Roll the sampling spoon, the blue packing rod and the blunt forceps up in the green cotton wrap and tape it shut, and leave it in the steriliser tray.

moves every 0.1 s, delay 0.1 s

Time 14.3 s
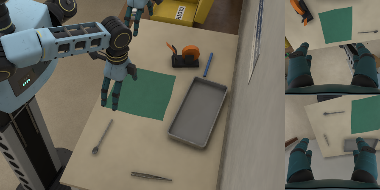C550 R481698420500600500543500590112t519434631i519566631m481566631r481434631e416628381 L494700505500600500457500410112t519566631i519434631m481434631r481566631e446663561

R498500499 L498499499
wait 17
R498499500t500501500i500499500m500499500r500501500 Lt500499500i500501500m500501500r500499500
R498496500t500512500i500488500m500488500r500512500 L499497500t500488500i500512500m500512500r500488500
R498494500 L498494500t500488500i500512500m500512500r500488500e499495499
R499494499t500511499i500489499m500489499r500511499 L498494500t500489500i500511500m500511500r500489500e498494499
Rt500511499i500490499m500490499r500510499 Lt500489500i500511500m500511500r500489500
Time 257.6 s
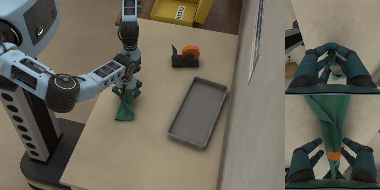C550 R482778485503597524401500513049t518467631i519532631m481532631r481468631e438696414 L485769509500600500596500473000t519502631i519493632m481492629r481508629e475695583

R500508501
R500507501
hold
hold
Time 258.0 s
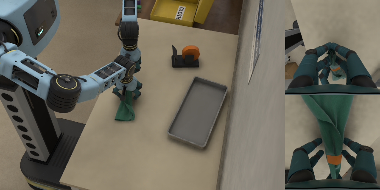C550 R482780485503597524401500513049t518467631i519532631m481532631r481468631e438697416 L485769509500600500596500473000t519502631i519493632m481492629r481508629e475695583

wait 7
R498500500
Rt500505500i500495500m500495500r500505500
R498499500
Rt500505500r500505500
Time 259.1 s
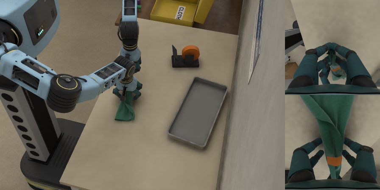C550 R482781486503597524401500513047t518468631i519531631m481532631r481469631e438697416 L485769509500600500596500473000t519502631i519493632m481492629r481508629e475695583

R498498500t500505500i500496500m500495500r500505500
R498498500t500505500i500496500m500495500r500505500
R498498500t500505500i500496500m500495500r500505500
R498498499t500505500i500496500m500495500r500505500
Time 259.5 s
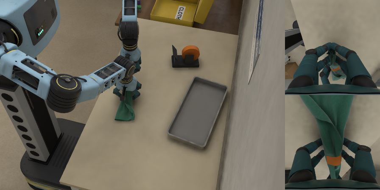C550 R482780486503597524401500513035t518475631i519526631m481526631r481475631e438697415 L485769509500600500596500473000t519502631i519493632m481492629r481508629e475695583

Rt500505500i500496500m500495500r500505500
Rt500506500i500496500m500495500r500505500
R498499500t500506500i500496500m500495500r500505500
Rt500506500i500496500m500495500r500505500
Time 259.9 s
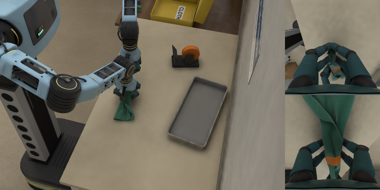C550 R482780485503597524401500513025t518481631i519522631m481520631r481481631e438697415 L485769509500600500596500473000t519502631i519493632m481492629r481508629e475695583

Rt500506500i500496500m500495500r500505500
Rt500506500i500496500m500495500r500505500
Rt500506500i500496500m500495500r500505500
Rt500507499i500495500m500495500r500505500
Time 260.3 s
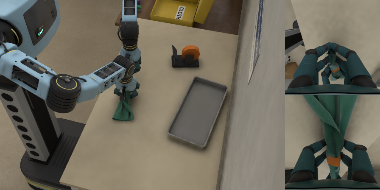C550 R482780485503597524401500513014t518488632i519518631m481515631r481487631e438697415 L485769509500600500596500473000t519502631i519493632m481492629r481508629e475695583

Rt500507499i500499500m500494500r500506500
Rt500507499r500506499
Rt500507499i500500499m500493499r500507499
Rt500507499m500497498r500507499
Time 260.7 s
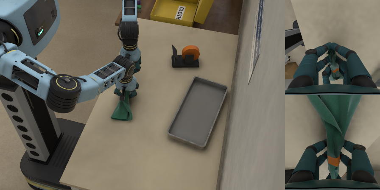C550 R482780486503597524401500513008t518494632i519518632m481513633r481490632e438697415 L485769509500600500596500473000t519502631i519493632m481492629r481508629e475695583

Rm500497498r500507499
Rt500502499i500499500r500507499
Rt501505497i500494498m500492497r500506497
Rt501509495i500487496m500484494r500513493
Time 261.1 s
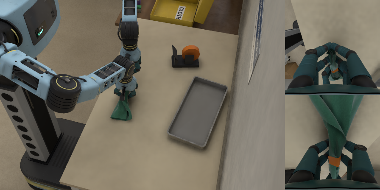C550 R482780486503597524401500513006t518497632i519519631m481514632r481494632e438697415 L485769509500600500596500473000t519502631i519493632m481492629r481508629e475695583

Rt500513493i500480492m500477490r500519489
Rt500513493i500481492m500477489r500520488 Lt500474481i500540467m500533476r500467476
Lt500493493i500520485m500515491r500485491
Lt500518500i500489498m500487501r500512501
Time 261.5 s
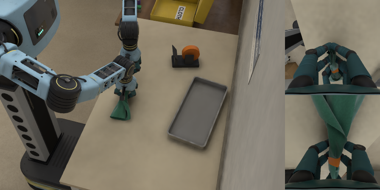C550 R482780486503597524401500513000t519499631i519516630m481512632r481495631e438697415 L485769509500600500596500473000t519502631i519493632m481492629r481508629e475695583

Rr500519489 Lt500529500i500474499m500475502r500524502
Lm500471502r500528502
Lt500516500m500482501r500518501
Lm500493500r500507500
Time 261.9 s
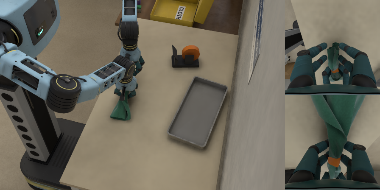C550 R482780485503597524401500513000t519499631i519516630m481512632r481495631e438697415 L485769509500600500596500473036t519527631i519475631m481473631r481526631e475695583

hold
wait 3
L499500501
hold
hold
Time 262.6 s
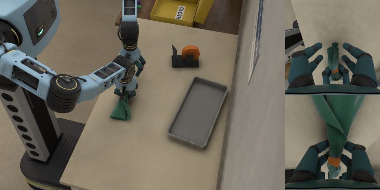C550 R482780485503597524401500513000t519499631i519516630m481512632r481495631e438697415 L485769509500600500596500473049t519533631i519467631m481466631r481533631e475695583

R499497500 L500498505
R499494500 L502495512
R499490500 L505491520e495492518
R499488500 L507488524e494489521
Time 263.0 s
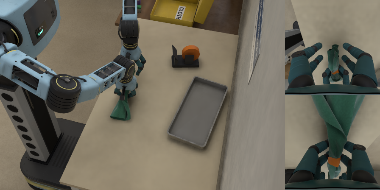C550 R482779485503597524401500513000t519499631i519516630m481512632r481495631e438697415 L485769511500600500596500472049t519533631i519467631m481466631r481533631e475694584

R499486500498500500500 L508483528
R499484501495500500500 L510476530
R499482501492500501500 L513470532
R499481501490500501500 L514466533
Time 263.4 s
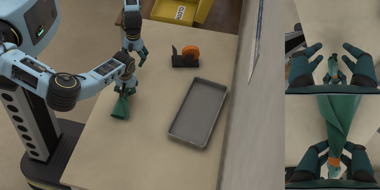C550 R482775485503598521401500513000t519499631i519516630m481512632r481495631e438695415 L488763520500600500596500472049t519533631i519467631m481466631r481533631e472691592

R499481500489500502500 L512469529
R499482500489500502500 L508478519
R499482500489500502500 L503489509
R499482500489500502500
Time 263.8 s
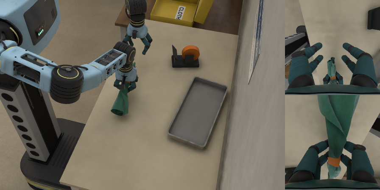C550 R482770486501599510401500513000t519499631i519516630m481512632r481495631e441690418 L492754529500600500596500473049t519533631i519467631m481466631r481533631e468686600

R499484500490500501500
R499489500
hold
hold
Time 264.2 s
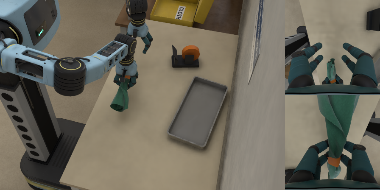C550 R482765486500600501401500513000t519499631i519516630m481512632r481495631e443687423 L492754529500600500596500473049t519533631i519467631m481466631r481533631e468686600

hold
hold
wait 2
R516497495500502500500 L496488501
R534495489500503499500 L492477502
